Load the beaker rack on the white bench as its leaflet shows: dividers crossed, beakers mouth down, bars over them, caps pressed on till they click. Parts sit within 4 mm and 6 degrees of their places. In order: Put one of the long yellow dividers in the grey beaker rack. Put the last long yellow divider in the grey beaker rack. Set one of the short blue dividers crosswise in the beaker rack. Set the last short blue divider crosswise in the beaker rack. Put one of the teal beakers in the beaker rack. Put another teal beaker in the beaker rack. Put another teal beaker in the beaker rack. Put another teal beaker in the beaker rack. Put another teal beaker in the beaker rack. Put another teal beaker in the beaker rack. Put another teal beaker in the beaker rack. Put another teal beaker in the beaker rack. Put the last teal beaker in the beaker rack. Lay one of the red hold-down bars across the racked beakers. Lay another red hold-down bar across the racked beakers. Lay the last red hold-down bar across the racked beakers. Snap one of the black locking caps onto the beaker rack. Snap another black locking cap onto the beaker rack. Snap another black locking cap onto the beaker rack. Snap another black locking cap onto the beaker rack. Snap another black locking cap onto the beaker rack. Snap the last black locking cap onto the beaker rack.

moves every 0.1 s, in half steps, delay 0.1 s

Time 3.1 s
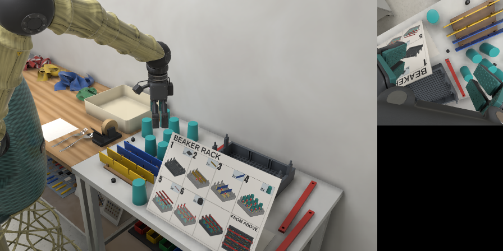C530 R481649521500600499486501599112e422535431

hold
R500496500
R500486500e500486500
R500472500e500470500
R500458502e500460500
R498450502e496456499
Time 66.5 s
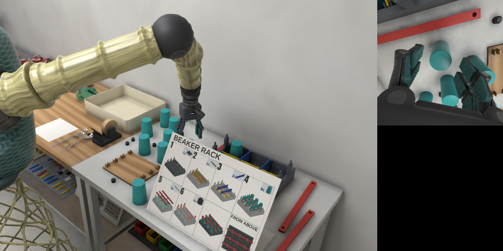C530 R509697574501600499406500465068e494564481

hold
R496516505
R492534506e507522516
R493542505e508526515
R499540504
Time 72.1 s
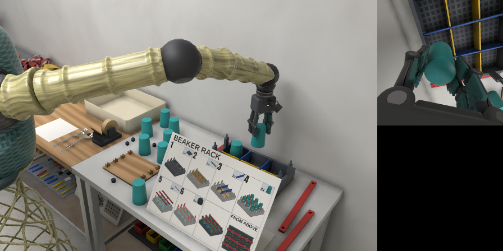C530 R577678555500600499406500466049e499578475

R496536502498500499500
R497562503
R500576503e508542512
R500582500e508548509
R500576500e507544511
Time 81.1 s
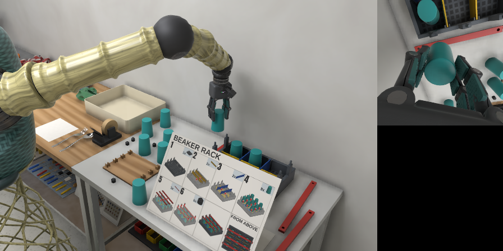C530 R543677581500600499406500466048e495567483

R579480436
R579480436
R580482437
R580486437e508522475
R582488436e510526479
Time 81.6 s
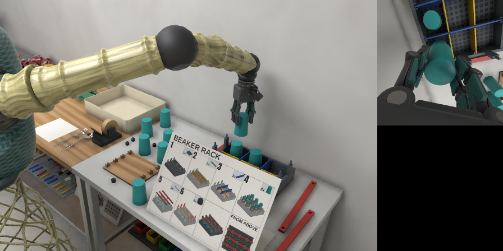C530 R566672564500600499406500466048e497572474

R581494433e509526484
R582496436e509530492
R579504439
R572514443
R556524453
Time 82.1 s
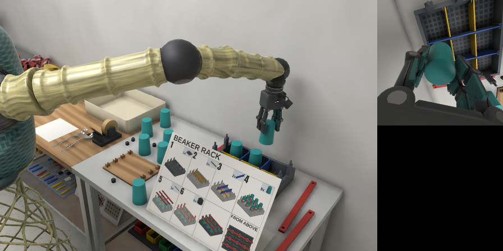C530 R588671546500600499406499466048e499581473

R539528467
R520526483
R507518495
R500510500
hold
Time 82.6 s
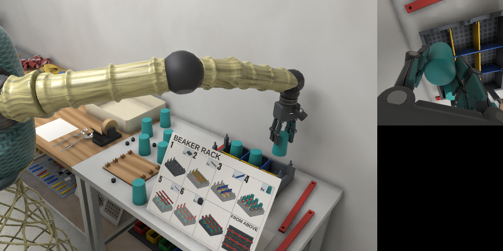C530 R596678540500600499406500466048e500586475

hold
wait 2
R497496503
hold
R497498503
hold
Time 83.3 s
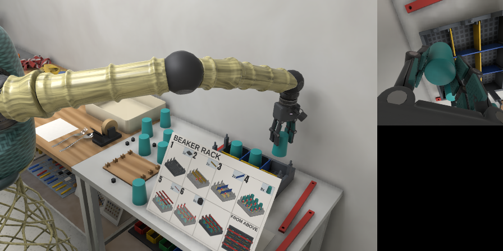C530 R596678540500600499406500466048e500586475

hold
hold
R499514502
R497536503
R497562503498500499500e505534507
R497578503e505542510
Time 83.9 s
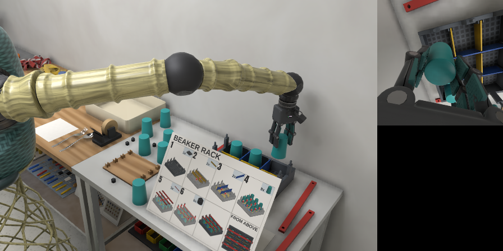C530 R596683540500600499406500466048e501590476

R499582502e504546511
R499576502e504546511
R497562500
R497546500
R499532502
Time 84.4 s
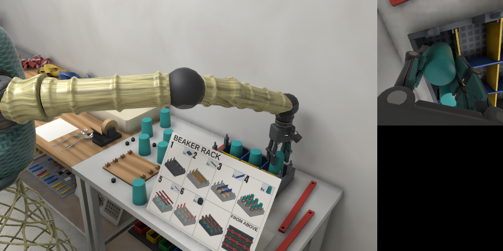C530 R596704540501600498406500465048e502602479

R497524500
R500516500
R500508500
R499502502
hold
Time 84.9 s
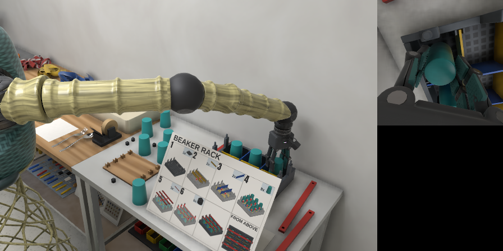C530 R596709540501600498406500466048e502604481

hold
R499502502500500500519
hold
hold
hold
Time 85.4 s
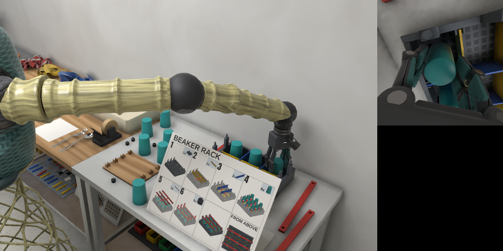C530 R596709540501600498406500465068e502605481

R497498500
hold
hold
hold
R499478502
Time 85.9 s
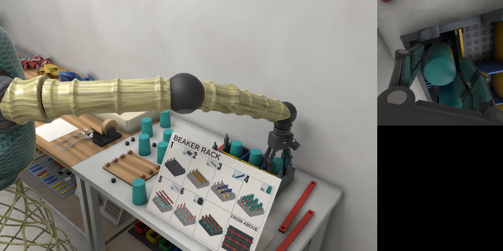C530 R595710540501600498406500465067e502604481

R499456502
R496440502
R486438504
R467446517e497454473
R444460528
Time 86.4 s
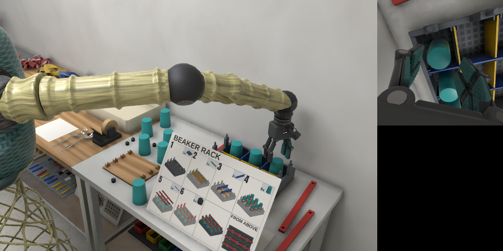C530 R592696542502600498406501466067e501594476

R422472539
R408480545
R400486549
R400492549e492462493
R402498550500500503500e493470499
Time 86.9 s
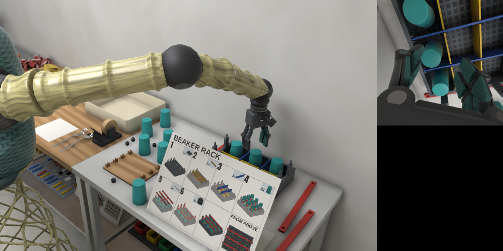C530 R568691554502600498406501466067e499579471

R402500550e492470506
R402500550e492470512
R400502549e493474518
R402504550e492474522
R402506550e492478528
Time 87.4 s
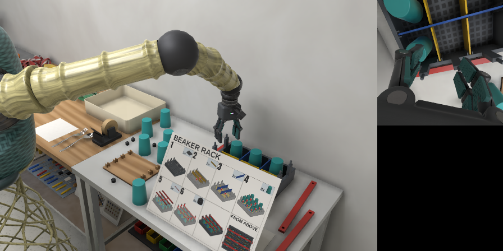C530 R542692567502600499406501466067e496571475

R403506549
R403508549
R402508547e490482539
R402508550
R403508549
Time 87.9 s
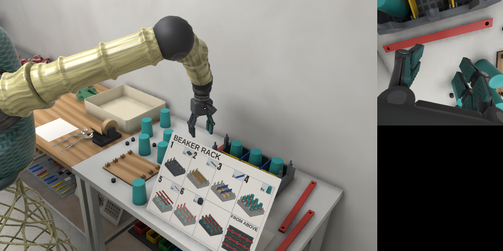C530 R515694580501600499406501466067e493564486

R404508547502500501500e488486548
R404510547
R410510544
R423508537
R441506529e491500535
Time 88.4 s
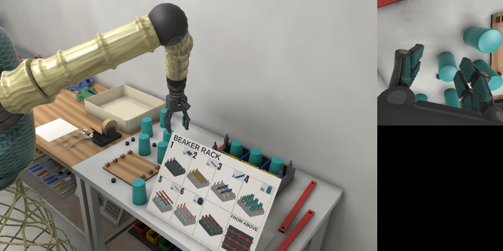C530 R490697592501600499406501466067e488560501

R460506519e497504519
R478504510e498502511
R489500507e498500506
hold
hold
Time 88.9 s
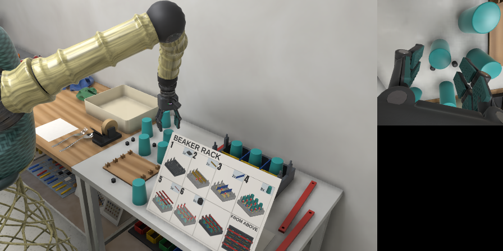C530 R484697595501600499406501466067e488560504

hold
hold
hold
R500500500
R500502500
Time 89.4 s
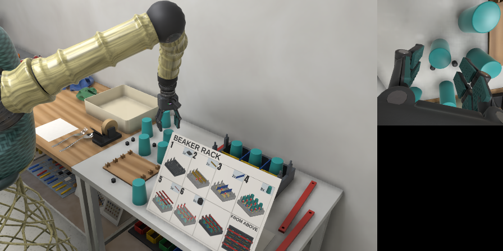C530 R485697595501600499406501466067e488560504

hold
hold
hold
R500516500
R500534500
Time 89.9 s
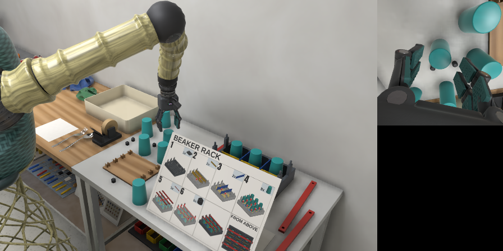C530 R485699595501600499406501466067e488561505

R500542500
R502540501
R500536500
R500526500
R498518499e507516498
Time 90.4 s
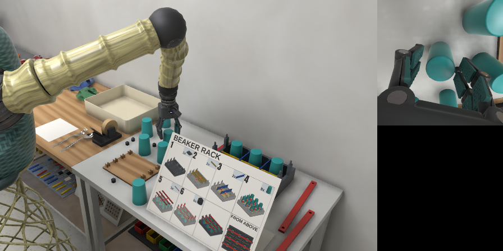C530 R485709595501600499406500466067e488566509

R497510500e505512497
R500504500e502504501
Re500500500
R499500502
R497500500500500500470
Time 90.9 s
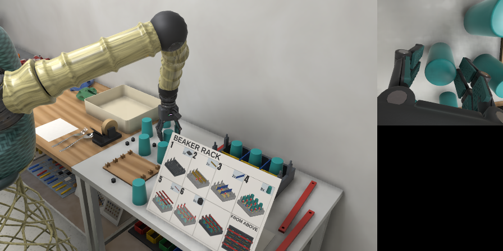C530 R485711595501600499406501466067e489568509

hold
hold
R500500500
hold
hold
R500482500
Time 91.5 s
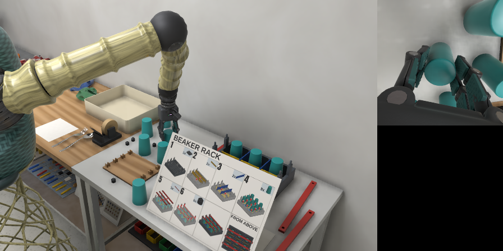C530 R485711595501600499406500466048e489568509

R504462498
R518442489
R535434475
R552434463e509474428
R565440455
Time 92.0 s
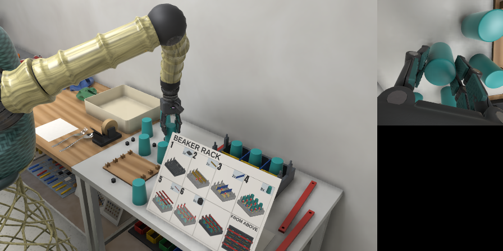C530 R490698591501600500406501466048e489560498

R573446452
R574450450
R573456449e506498431
R576460449e508504433
R580464447
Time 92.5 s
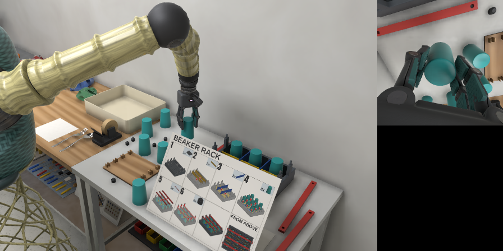C530 R510684578501600500406500466048e491558478

R580468447
R578470446
R577472447e503512450
R577480447e507518456
R576490449e506518466
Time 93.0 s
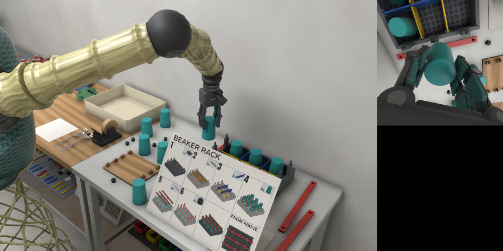C530 R532676563500600499406500466048e493560464

R564500460
R544510470
R524512484
R508514494
hold
